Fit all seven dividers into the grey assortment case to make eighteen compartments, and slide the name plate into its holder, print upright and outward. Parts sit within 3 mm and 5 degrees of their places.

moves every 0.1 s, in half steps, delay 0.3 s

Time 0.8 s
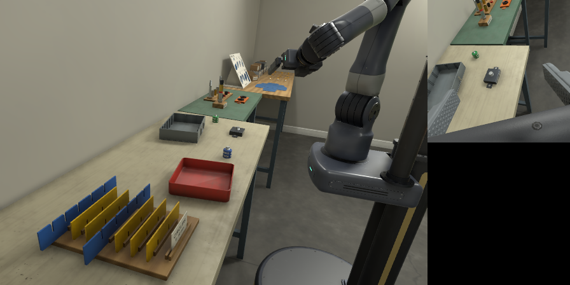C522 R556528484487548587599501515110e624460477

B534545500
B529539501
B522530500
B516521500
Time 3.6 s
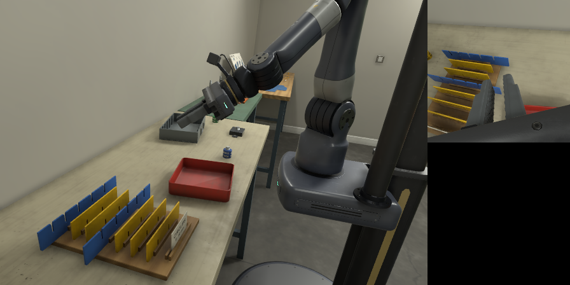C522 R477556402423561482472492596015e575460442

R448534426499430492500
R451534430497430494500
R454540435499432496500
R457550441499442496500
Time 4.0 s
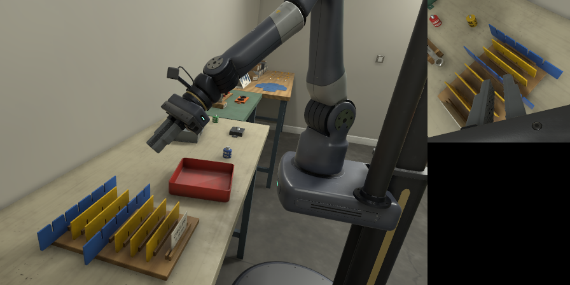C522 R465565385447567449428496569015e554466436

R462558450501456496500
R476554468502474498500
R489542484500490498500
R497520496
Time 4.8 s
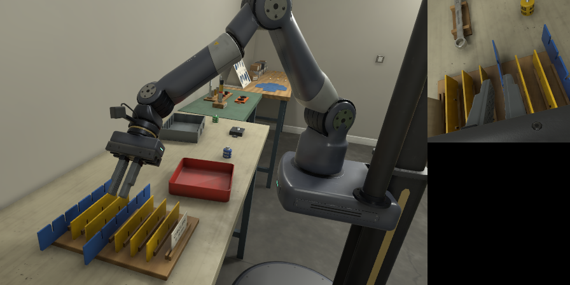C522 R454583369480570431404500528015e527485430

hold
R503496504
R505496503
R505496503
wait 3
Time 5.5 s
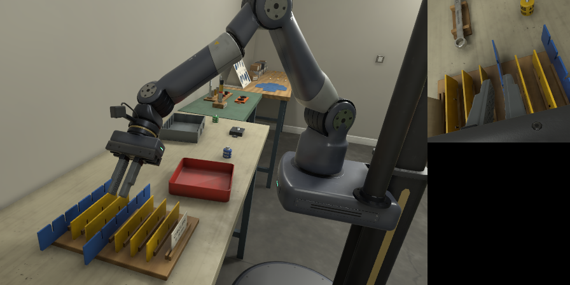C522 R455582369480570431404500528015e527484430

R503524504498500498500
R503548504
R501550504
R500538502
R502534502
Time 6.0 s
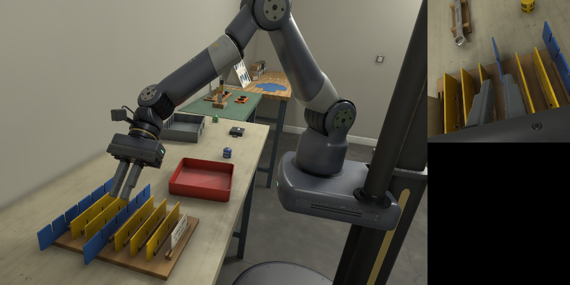C522 R455588370480569430404501528015e525487429

R502532502
R502522502
R502510502500502500485
R502502502
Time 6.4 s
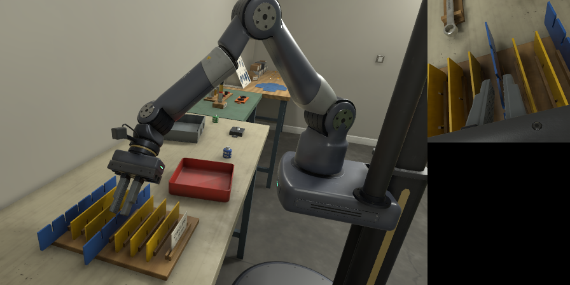C522 R455596370480569431404501528015e521492428

hold
hold
R502494502
R502468502
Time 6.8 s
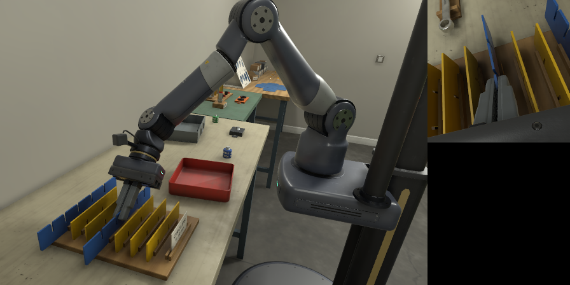C522 R455598370480569431404501529003e520492428

R503436506
R504416532498510502500
R504412564496522503500
R504436599498538500500
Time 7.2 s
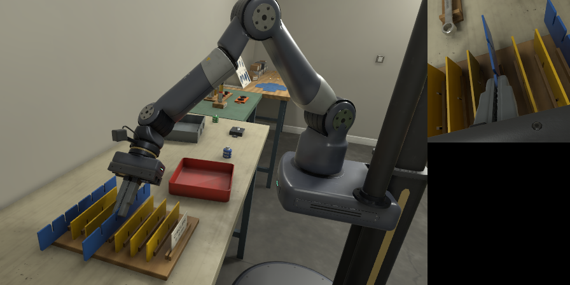C522 R455591370480569431404501529002e523489429

R504466623500554498500
R504488633499564496500
R503496638501570496500
R504500644503572495500
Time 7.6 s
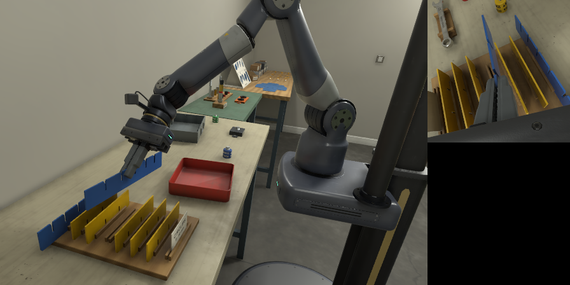C522 R455577393458568440419502559002e536476438

R506502645505572495500
R508502647505572495500
R508502647507572495500
R510502645508570497500
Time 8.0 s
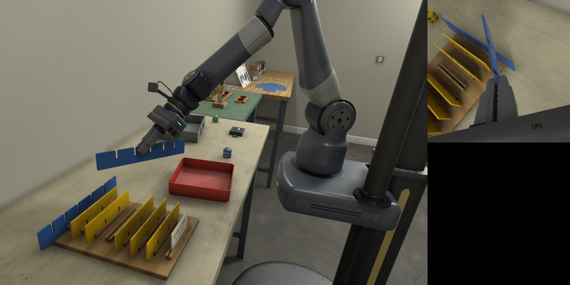C522 R455577424436571470460502592002e546470445

R509500641506568499500
R513502638504568501500
R512500636507568503500
R512498632509566503500
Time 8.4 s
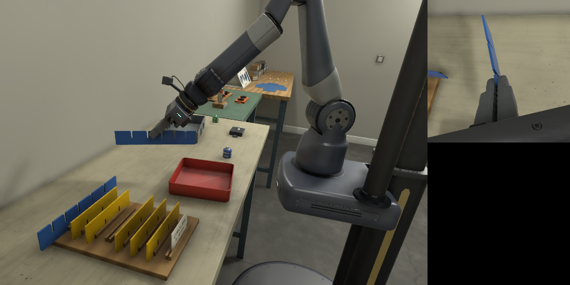C522 R457577454432573508510499599002e550467449

R513498630507564503500
R518500631507564503500
R517498629506566501500
R519500627504568501500
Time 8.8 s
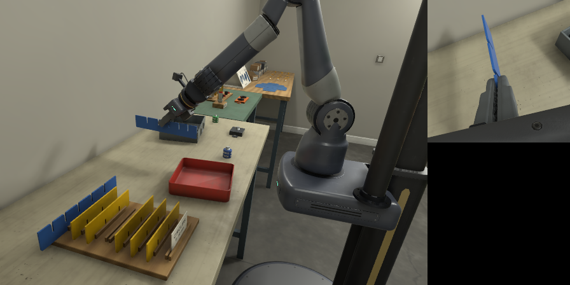C522 R460577483443570542555496583002e547469452

R520500624502568502500
R520500620501566504500
R519500618501566506500
R519504616499562506500
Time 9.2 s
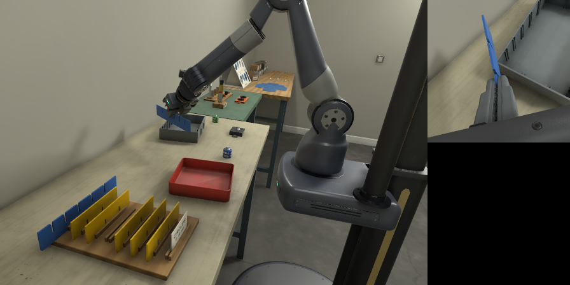C522 R463577507465569564585494552002e540473458

R519508616497558507500
R517514607499548506500
R514520591501534504500
R509526561500518502500
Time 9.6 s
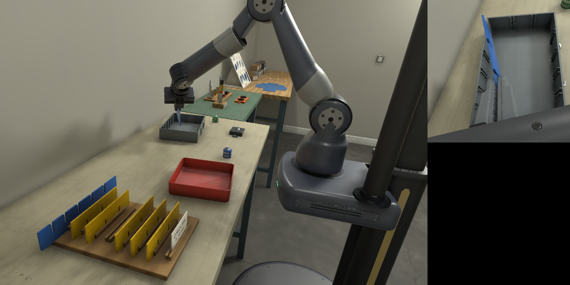C522 R467578532495569572600499508002e531482469

R506528533500508500500
R502518512
hold
R502498500
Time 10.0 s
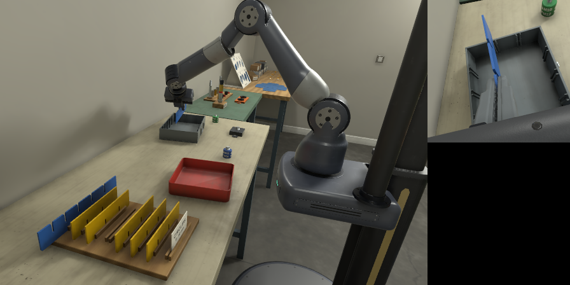C522 R469584546507569572600500491002e526490477

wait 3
R502498498
hold
R502500498
hold
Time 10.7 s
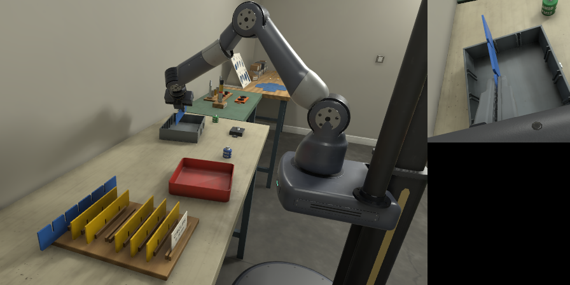C522 R469585547507569572600500491002e526490477

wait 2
R502500500
R502504500498502500500
R500508500
R500510500
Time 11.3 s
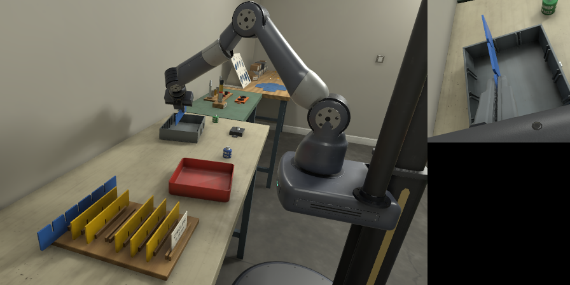C522 R469585546507569572600500491002e526490477

R500510500
R500510500
R500508500
R502508500
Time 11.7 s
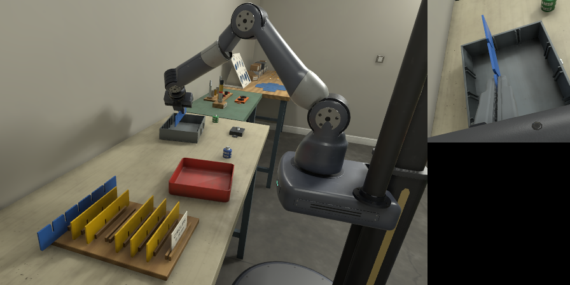C522 R468587546507570571600500490002e524492478

R502510500
R502510500
R502510500
R502510500
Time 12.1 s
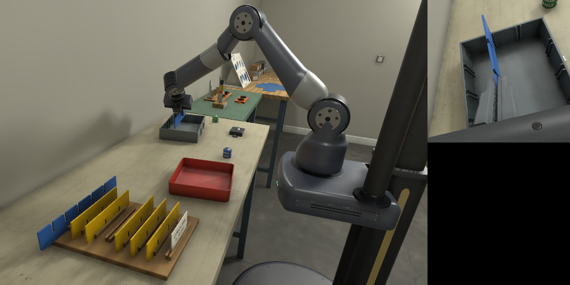C522 R468589546507570571600500490002e523493478

R502510500
R502510500
R502510500
R502510500
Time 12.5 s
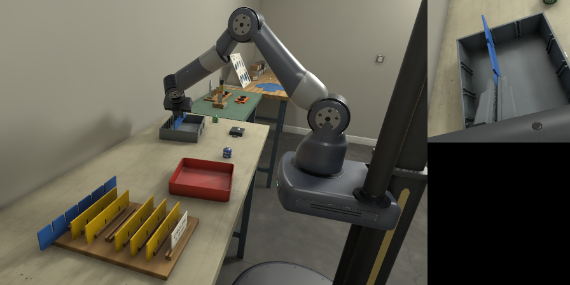C522 R468592546507570571599500490002e522494479

R502508500
R502510500
R502510500
R502510500
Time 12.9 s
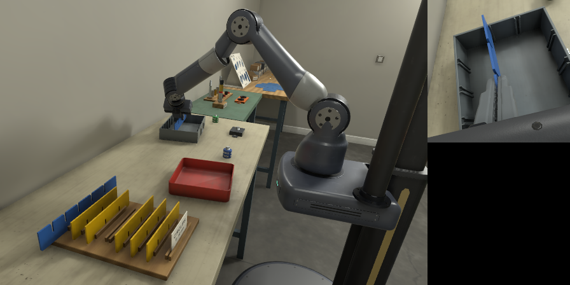C522 R468595546507570571599500490002e522496479

R502510498
R502510498
R502510500
R502510500
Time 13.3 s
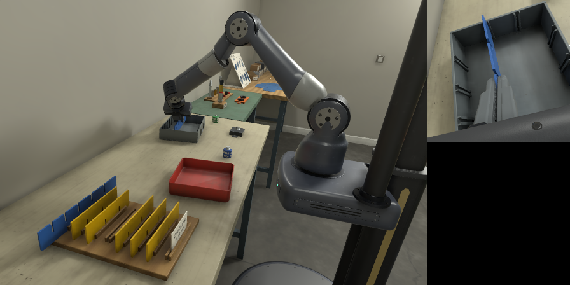C522 R468597546507570571599500490002e521497479

R502508500
R502508500
R502506500
hold
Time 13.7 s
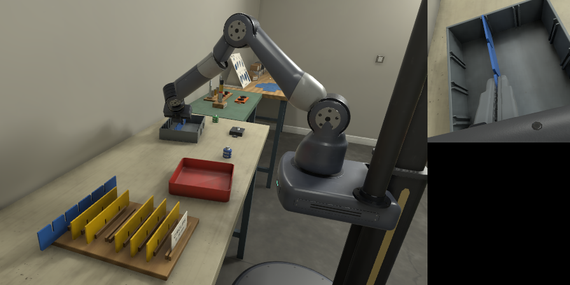C522 R468600546507570571599500490002e520498480

hold
R502498500
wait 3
R502500500500500500513
hold
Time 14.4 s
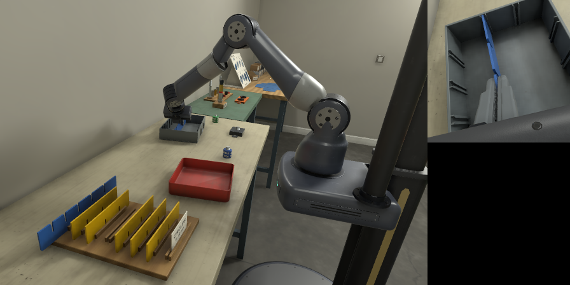C522 R468600546507570571599500490002e520499480

hold
hold
R502494500
R502472500500502502500
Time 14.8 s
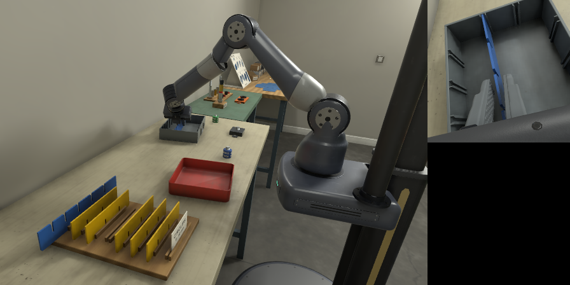C522 R468600546507570571599500490015e519499480

R501446494499502506500
R493428461497508519500
R482428424494516532500
R477448405485528541500
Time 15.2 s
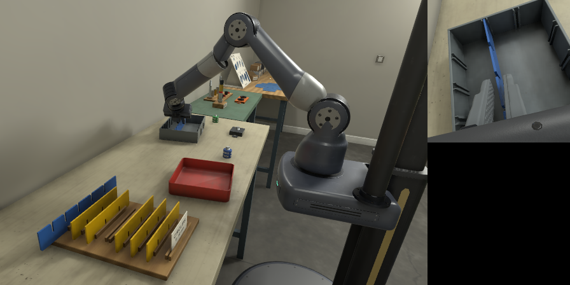C522 R468594546507570571599502489015e522495479

R478472398478540549500
R478490402474546549500
R478496402472548548500
R479500404471550542500
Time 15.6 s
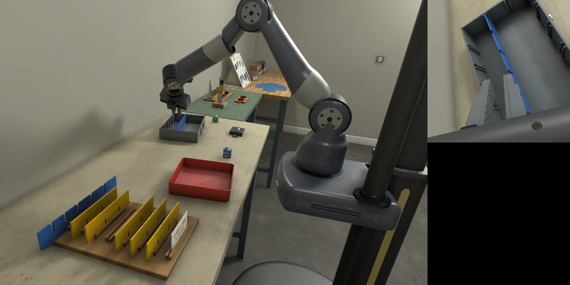C522 R463583524498579562588531463015e528485469

R479502404471554540500
R479504404468554536500
R479502404468554534500
R479500404467556530500
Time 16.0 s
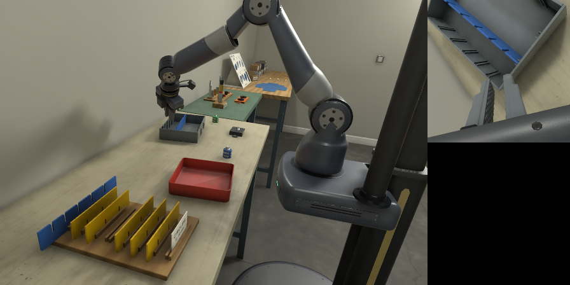C522 R459583506493587548559542431015e530481462

R478502402465558529500
R480502402462560525500
R480500402461560521500
R478500402462560517500
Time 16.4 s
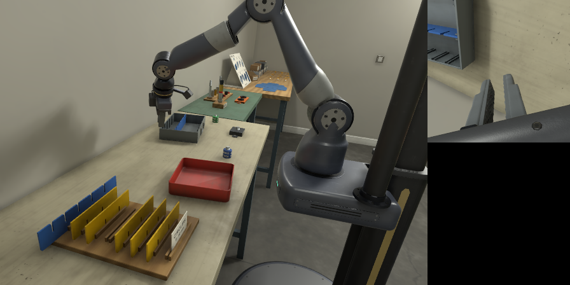C522 R454583485488595529515531406015e531480457

R478500402462560515500
R480500402461560511500
R480498402459560507500
R480498402458558502500
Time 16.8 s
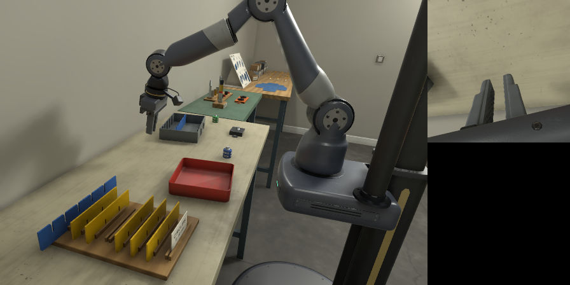C522 R449584463484598509468503405015e530480453

R481498404459558497500
R479498404459558495500
R478496402458560491500
R480498402457558487500
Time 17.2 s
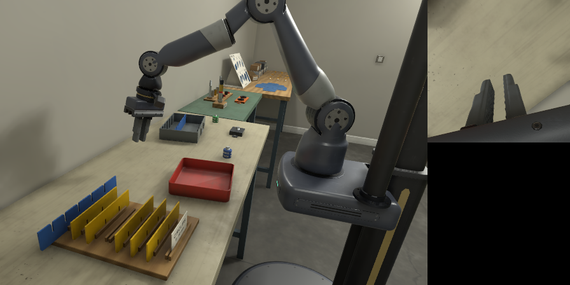C522 R445584442482597487431478431015e528481449

R480496402457558485500
R481496406458556481500
R480494402457554477500
R479496398459552475500
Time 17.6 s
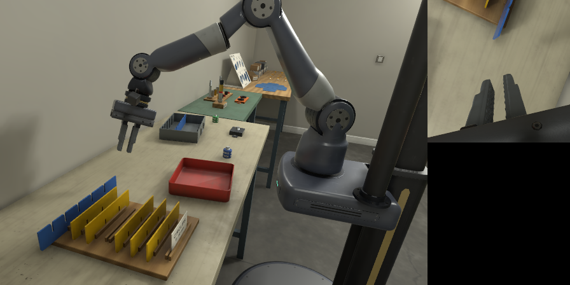C522 R440583420480592466407471477015e525484445

R478498392459548473500
R478504390465534478500
R479508394475518486500
R483516418487506494500
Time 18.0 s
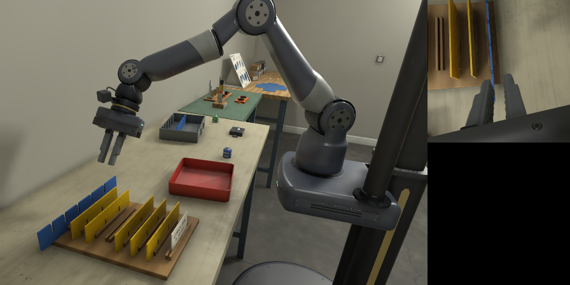C522 R435583397480582447403490521015e520490439

R491524453494500499500
R498516480
hold
R502498502500498500500
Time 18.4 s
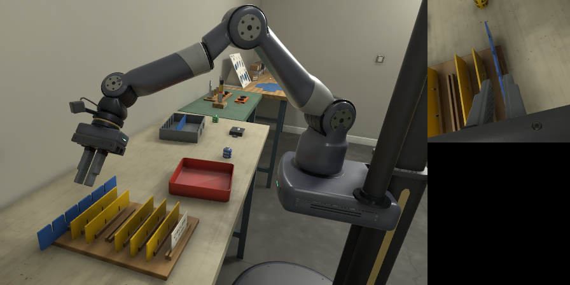C522 R432587379481577439404500530015e515498432

hold
hold
R503498504
hold
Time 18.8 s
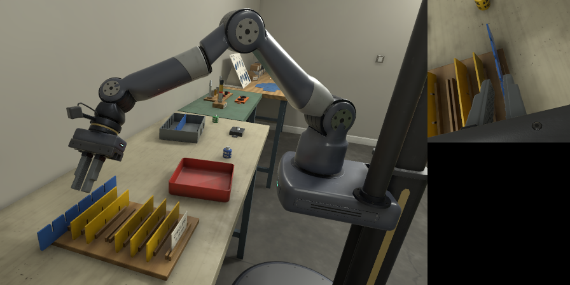C522 R431588378482577439404500529015e514499432

hold
R503496506
hold
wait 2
R502522500
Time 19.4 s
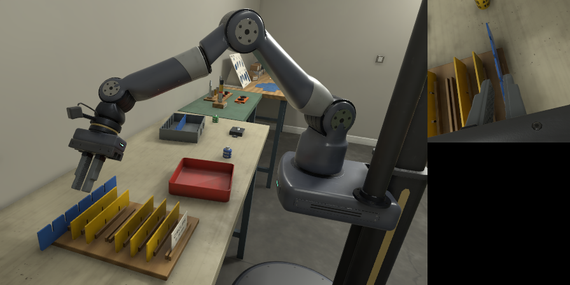C522 R432587379482577439404500529015e514499432

R502542500498500500500
R502546500
R502534500
R502520500
R502510502500500500485
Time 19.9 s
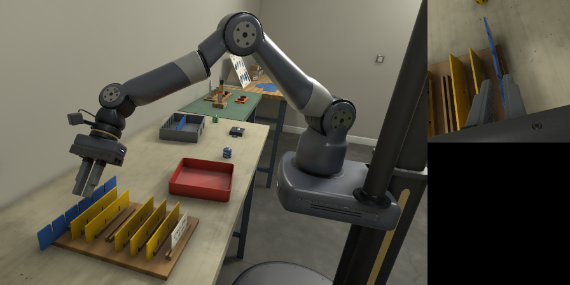C522 R432594379482577438404501529015e512503432

hold
hold
hold
R502492502
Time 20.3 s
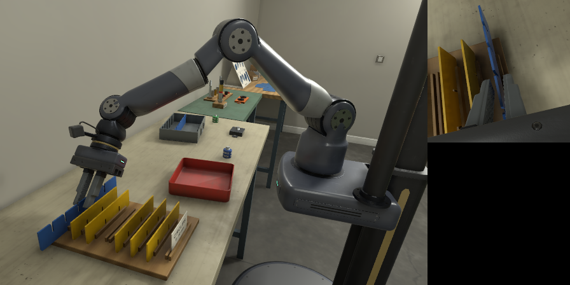C522 R431598379482577438404501529005e511504431

R504468501
R505440505
R511420525500502502500
R517414552
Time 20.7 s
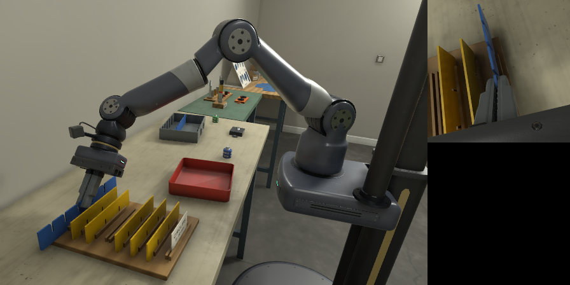C522 R431597379482577438404501529002e512503432

R527434584502502498500
R536464607505500493500
R539486617505494493500
R543494622505490493500
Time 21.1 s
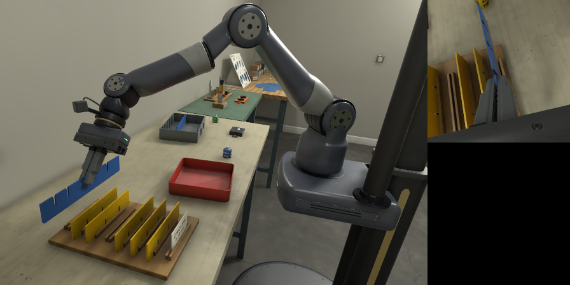C522 R434581386481577439405500530002e519491438

R543498622503490491500
R542500620503492491500
R542500620501492492500
R542500620501492494500
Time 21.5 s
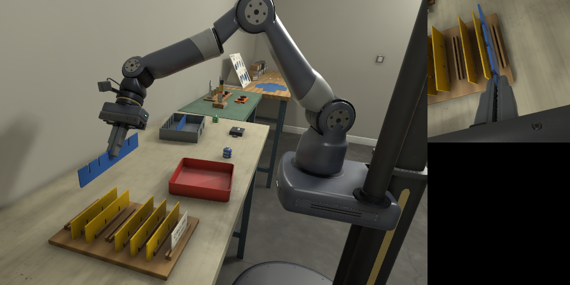C522 R442578412487579441404504526002e523486450

R542500618499492494500
R542500618497492494500
R540500619497494496500
R540500621497494496500
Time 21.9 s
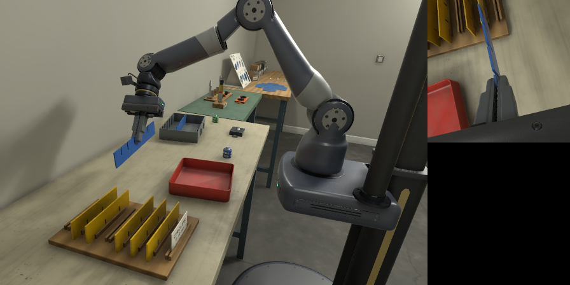C522 R450578438494580440403509521002e525485462

R540498619496494499500
R540498619496494499500
R540500619496494501500
R537500617496494503500
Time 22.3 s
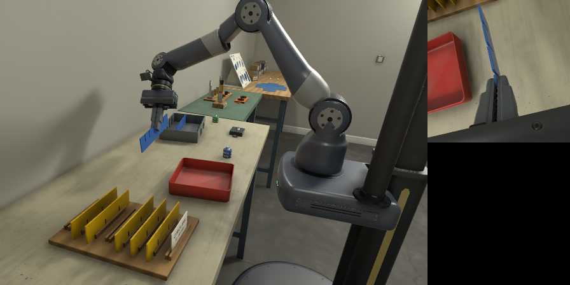C522 R459578467500578437402512515002e527488475

R537498617497496505500
R537498617497494507500
R539498617499494506500
R537500615501494506500
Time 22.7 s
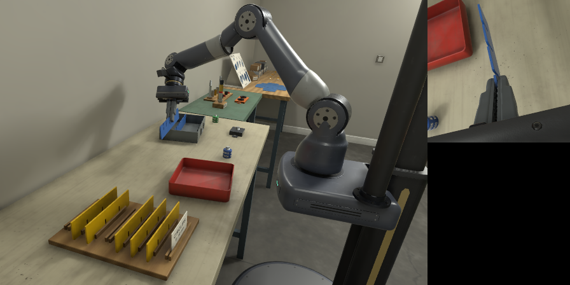C522 R466578490501576435401511511002e529493489

R537504615501496508500
R537510615504498509500
R531518606503502508500
R527528593505506505500
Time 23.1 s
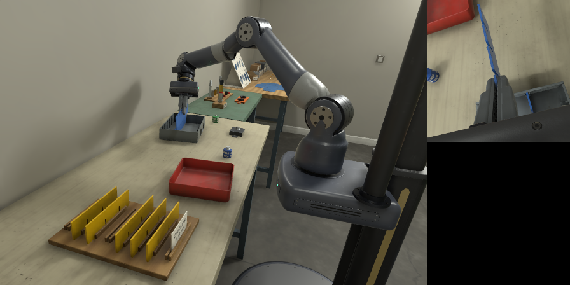C522 R474578516500576434400506507002e533502503

R519534560503506504500
R512532530
R504520509
hold
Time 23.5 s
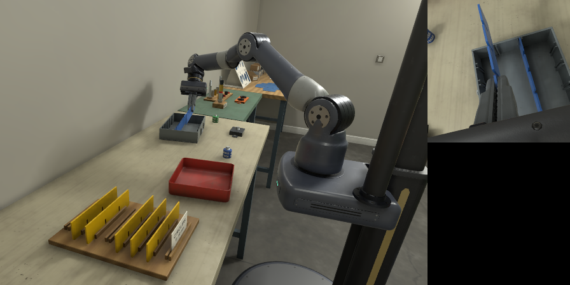C522 R480583538494577436400500509002e536514514

hold
hold
hold
hold
